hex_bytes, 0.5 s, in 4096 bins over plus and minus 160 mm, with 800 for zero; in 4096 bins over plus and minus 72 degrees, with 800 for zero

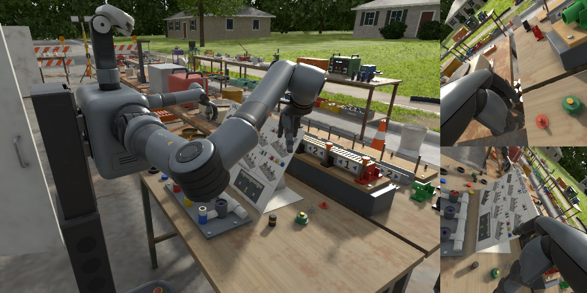R 199 305 763, 0 100 0, 6 0 100, 96, tips 17 -13 122, 29 106 123, 6 107 125, -18 107 121. L -56 505 1634, 0 100 -1, -67 0 -74, 24, tips 17 -27 124, 25 -67 124, 6 -67 125, -13 -40 66. Base. Camera 665, 0 39 92, 100 0 0

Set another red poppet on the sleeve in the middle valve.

806806A748008008000008008008008008008008008008008008008007F67FEA78800800800BF0800800800800800800800800800800800800800800800
